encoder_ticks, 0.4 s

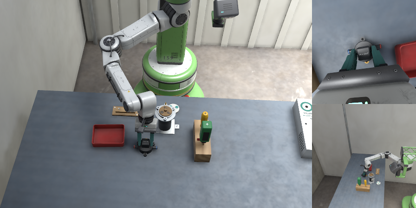R joints 60 83 -95 88 -107 68 32, 897 -117 910, 34 0 -94, 0 -100 0, 45. Torso joints 413. Base. Camera 1807 -57 2344, -62 -1 -78, -4 100 2
2727,2990,971,3051,826,2820,2407,45,413,0,0,2048

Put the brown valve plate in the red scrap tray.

2728,2998,977,3055,834,2827,2408,50,414,0,0,2048
